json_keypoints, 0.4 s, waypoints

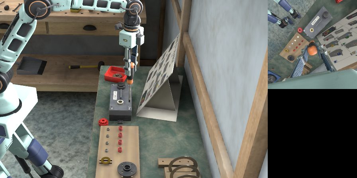R 523 221 277, 0 -1 -100, 32 95 -1, 32. Base. Camera 799 -1054 1051, -16 81 -56, 98 22 3
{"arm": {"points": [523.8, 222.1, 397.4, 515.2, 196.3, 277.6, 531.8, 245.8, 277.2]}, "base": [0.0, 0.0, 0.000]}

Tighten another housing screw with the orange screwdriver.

{"arm": {"points": [523.7, 222.0, 374.3, 516.8, 200.7, 254.5, 530.4, 241.0, 254.1]}, "base": [-0.1, 0.1, 0.000]}
